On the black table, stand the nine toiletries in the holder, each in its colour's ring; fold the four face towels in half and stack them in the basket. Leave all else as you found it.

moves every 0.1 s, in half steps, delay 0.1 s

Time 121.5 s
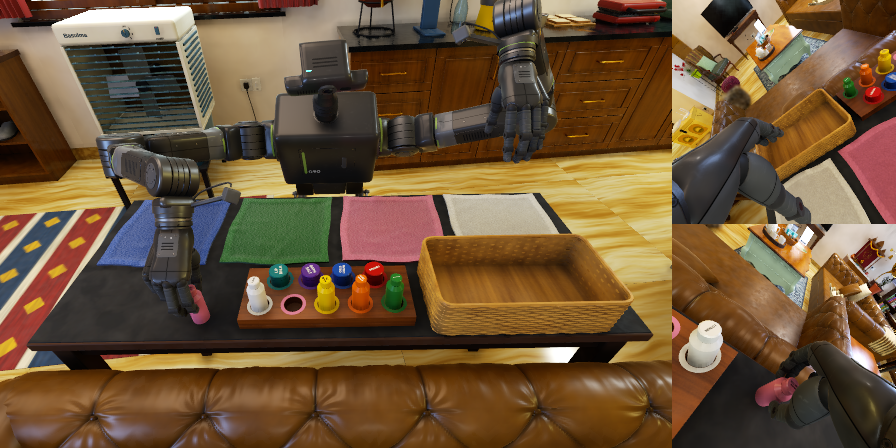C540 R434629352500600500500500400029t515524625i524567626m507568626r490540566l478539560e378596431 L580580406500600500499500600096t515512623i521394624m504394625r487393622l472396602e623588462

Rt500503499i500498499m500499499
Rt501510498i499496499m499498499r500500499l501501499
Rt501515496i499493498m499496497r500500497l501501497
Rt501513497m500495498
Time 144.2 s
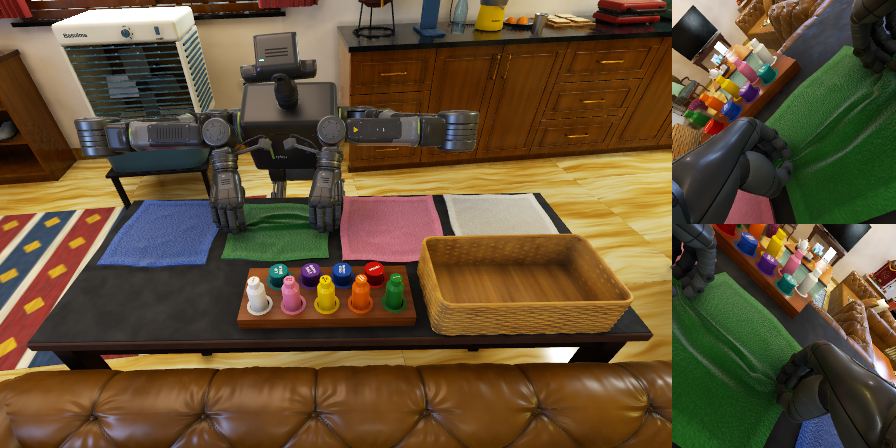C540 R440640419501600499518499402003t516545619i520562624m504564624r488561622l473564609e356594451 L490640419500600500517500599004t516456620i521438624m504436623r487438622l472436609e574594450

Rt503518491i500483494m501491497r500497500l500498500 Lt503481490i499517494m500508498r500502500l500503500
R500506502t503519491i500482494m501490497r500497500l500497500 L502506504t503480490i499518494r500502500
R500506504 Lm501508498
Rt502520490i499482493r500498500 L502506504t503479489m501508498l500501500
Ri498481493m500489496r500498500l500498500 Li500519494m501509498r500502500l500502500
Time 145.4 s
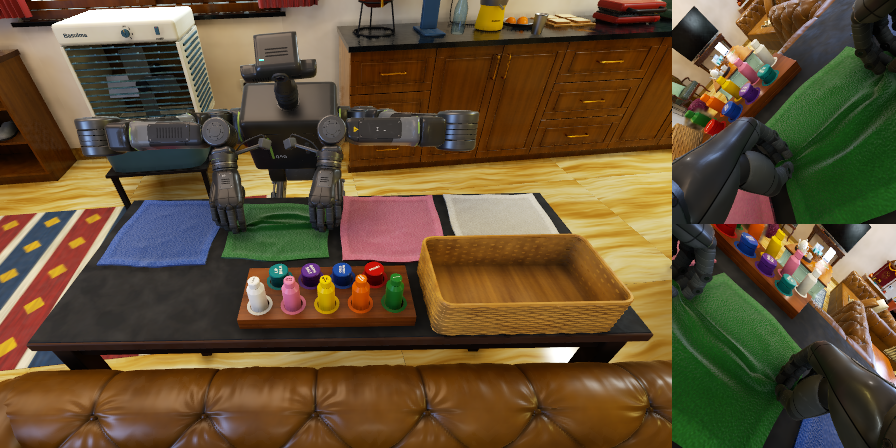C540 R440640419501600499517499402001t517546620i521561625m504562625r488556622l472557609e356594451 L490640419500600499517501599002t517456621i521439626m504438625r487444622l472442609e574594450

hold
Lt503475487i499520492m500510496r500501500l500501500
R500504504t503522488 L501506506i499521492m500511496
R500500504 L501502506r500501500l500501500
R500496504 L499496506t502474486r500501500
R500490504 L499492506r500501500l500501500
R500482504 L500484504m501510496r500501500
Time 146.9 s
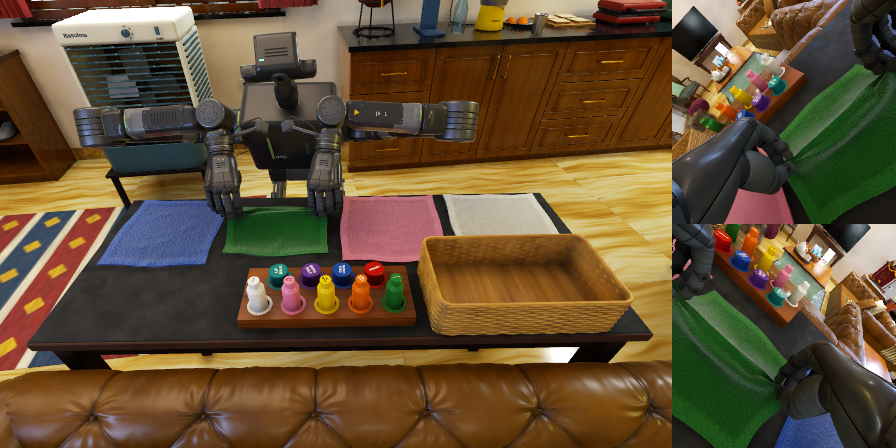C540 R440628419500600500517500402000t517545621i522560626m505560625r488554622l472556609e357589452 L490628419500600500517500599001t517456622i522439626m504441625r487447622l472445609e573589451

R500462500l500499500 L500460498
R500462498t502525487i498479491m500489495r500499500 L500462498
R500462498 L500460498
R500462498r500499500 L500462498
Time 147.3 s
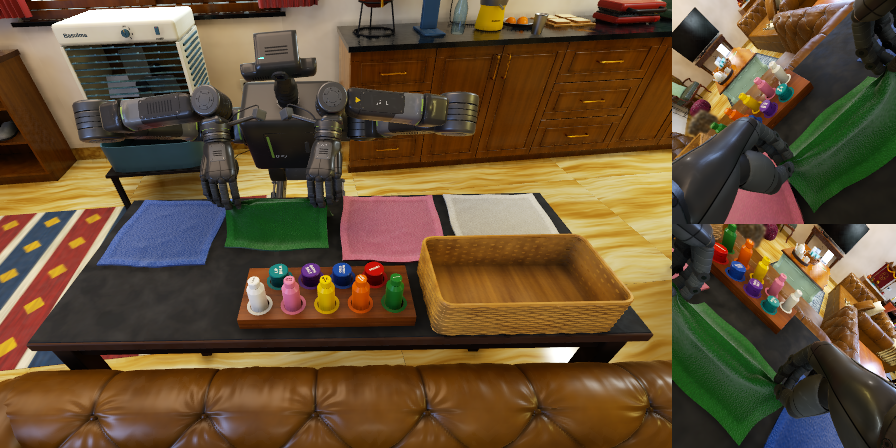C540 R440620418500600500517500402000t518546621i524560626m504559626r488553622l472555609e357586453 L490621419500600500517500599001t517456622i522439626m504441625r487447622l472446609e572585453

R500464500m501489495l500499500 L500464498
R500466500 L500466500
R500470500e504486504 L500470500
R500476500e504488504 L500476500
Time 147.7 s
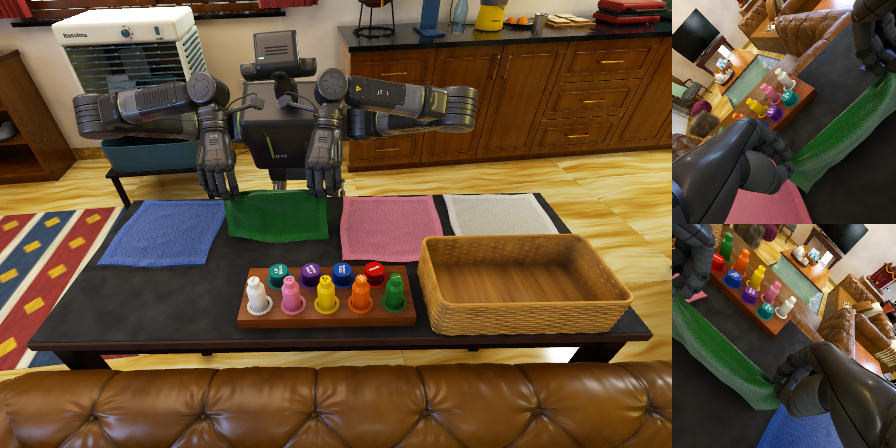C540 R440614418500600500517500402000t518545621i526559626m504559626r488552622l472554609e359583453 L490614418500600500517500599001t517456622i522439626m504441625r487447622l472446609e572582453

R500480500e502490504 L500480500
R500484500e502496500 L500482500
R500486500 L500486500
R500490500 L500492502
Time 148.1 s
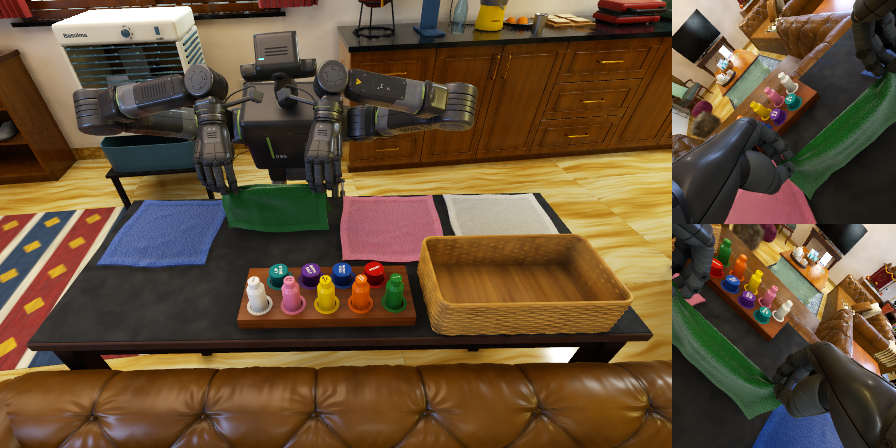C540 R440610418500600500517500402000t518545622i526559626m504559626r488552622l472554609e359580455 L490610418500600500517500599001t517456622i522439626m504441625r487447622l472446609e571581454

hold
hold
L500498502
hold
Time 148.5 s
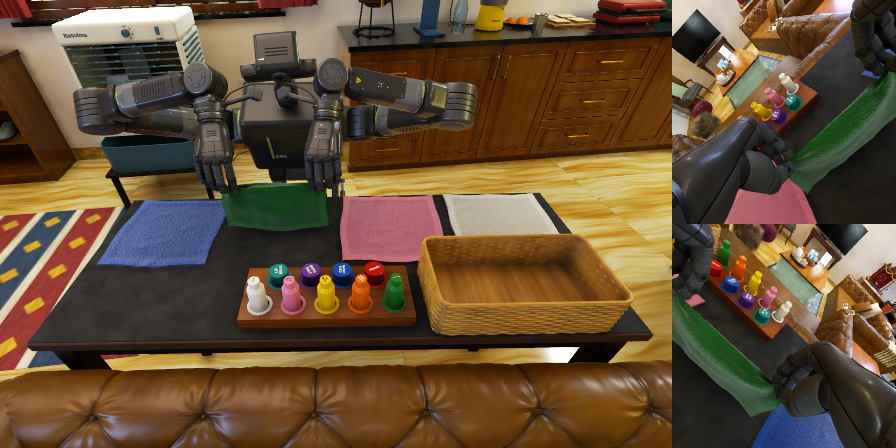C540 R440609417500600500518500402000t518545622i526559626m504559626r488552622l472554609e359580454 L490610418500600500517500599001t517456622i522439626m504441625r487447622l472446609e571581454

hold
R500498502 L500496502
R500492500 L500490500
R500482498 L500482498
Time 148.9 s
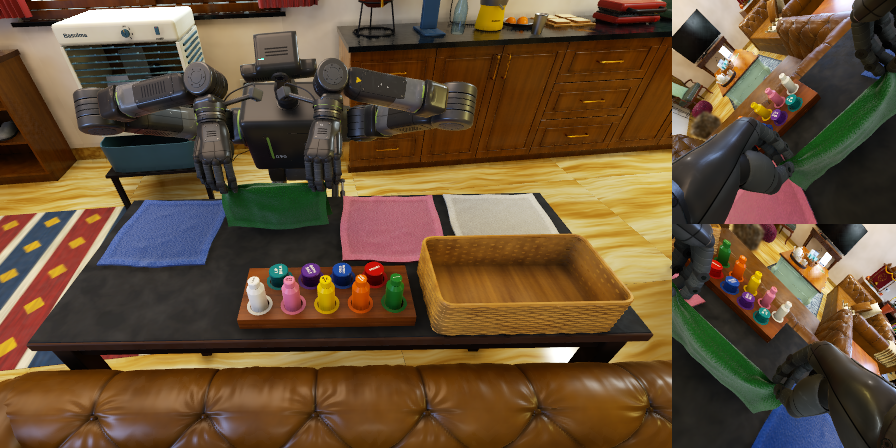C540 R440609417500600500518500402000t518545622i526559626m504559626r488552622l472554609e359580454 L490609418500600500517500599001t517456622i522439626m504441625r487447622l472446609e571580454

R500470496 L501470494e494486503
R501460492 L501460490
R499452490 L501452488
R499448488 L501448488
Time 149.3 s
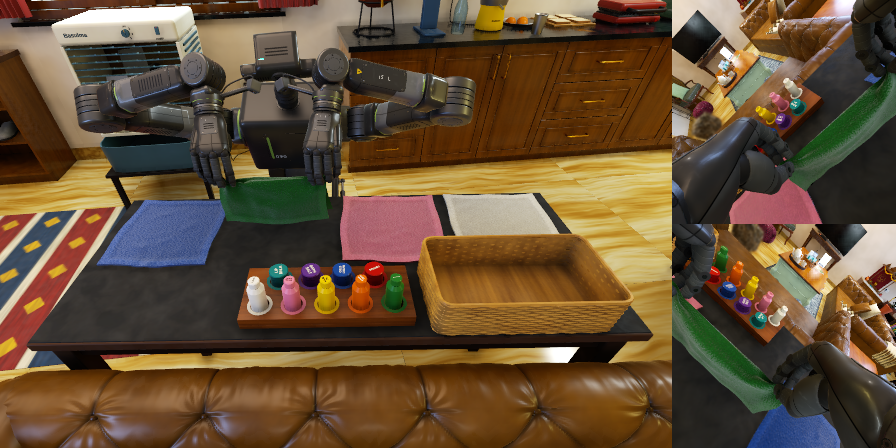C540 R440603416500600500518500402000t518545622i526559626m504559626r488552622l472554609e361578454 L490603416500600500517500599001t517456622i522439626m504441625r487447622l472446609e570578454

R499448488 L499444488
R501446488 L499444488
R501448490 L499448488
R501454492 L501454490
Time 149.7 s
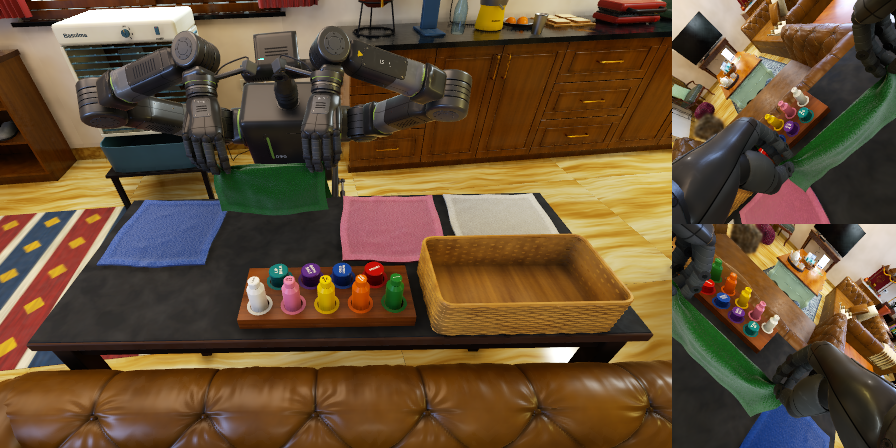C540 R440593413500600500518500402000t518545622i526559626m504559626r488552622l472554609e363575454 L490593413500600501517499599001t517456622i522439626m504441625r487447622l472446609e566574454

R501464494 L501464492
R500474496 L500474496
R500486498 L500486498
hold
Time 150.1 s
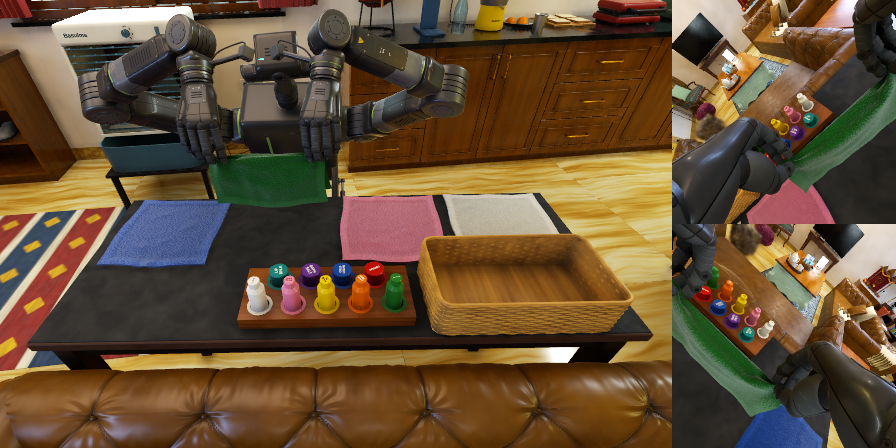C540 R440587411500600500518500402000t518545622i526559626m504559626r488552622l472554609e366572454 L490587412500600501517499599001t517456622i522439626m504441625r487447622l472446609e564572454

hold
L500498502
hold
B500502500
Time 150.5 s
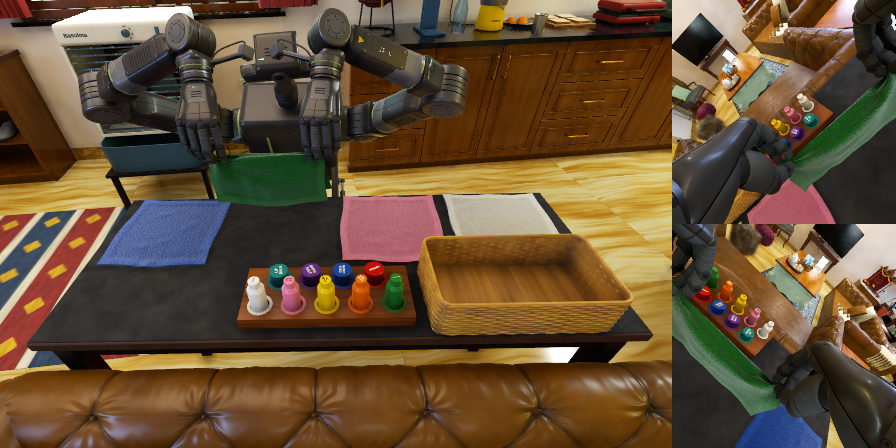C540 R440587411500600500518500402000t518545622i526559626m504559626r488552622l472554609e366572454 L490587411500600500517500599001t517456622i522439626m504441625r487447622l472446609e564572454

B501507500
B501515500
B502525500
B503534500
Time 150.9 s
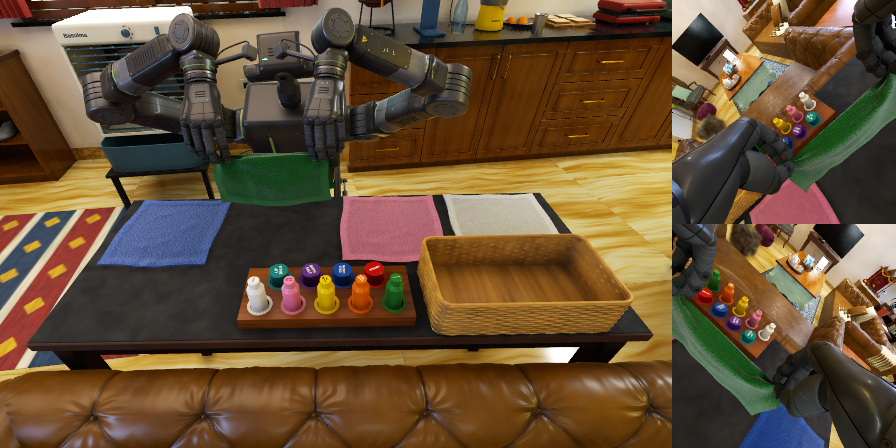C540 R443587411501600500518500402000t518545622i526559626m504559626r488552622l472554609e369572454 L494587411501600500517499599001t517456622i522439626m504441625r487447622l472446609e566572454

B503541501
B504548501
B504554501
B505559500
